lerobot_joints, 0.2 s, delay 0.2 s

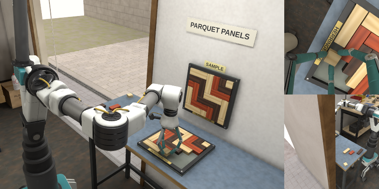R joints 123 84 -120 118 90 -86 24, 475 -474 50, 0 0 -100, 99 17 0, 33, tips 0 -19 198, 21 12 200, -22 12 199. Torso joints 266. Base. Camera -162 -1114 797, 53 71 -46, 81 -58 5
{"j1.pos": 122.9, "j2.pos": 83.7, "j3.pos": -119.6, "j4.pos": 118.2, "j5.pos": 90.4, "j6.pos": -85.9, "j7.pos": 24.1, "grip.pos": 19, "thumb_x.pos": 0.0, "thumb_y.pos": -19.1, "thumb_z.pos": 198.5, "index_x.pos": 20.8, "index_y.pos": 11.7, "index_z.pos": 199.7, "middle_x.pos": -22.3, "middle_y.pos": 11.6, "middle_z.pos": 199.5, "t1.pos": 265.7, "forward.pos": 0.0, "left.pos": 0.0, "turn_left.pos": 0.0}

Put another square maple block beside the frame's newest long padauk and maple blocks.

{"j1.pos": 121.2, "j2.pos": 83.5, "j3.pos": -120.3, "j4.pos": 118.2, "j5.pos": 89.3, "j6.pos": -83.9, "j7.pos": 24.1, "grip.pos": 10, "thumb_x.pos": 0.0, "thumb_y.pos": -16.6, "thumb_z.pos": 198.3, "index_x.pos": 12.6, "index_y.pos": 8.5, "index_z.pos": 197.7, "middle_x.pos": -13.3, "middle_y.pos": 9.6, "middle_z.pos": 197.5, "t1.pos": 265.7, "forward.pos": 0.1, "left.pos": -0.1, "turn_left.pos": 0.0}
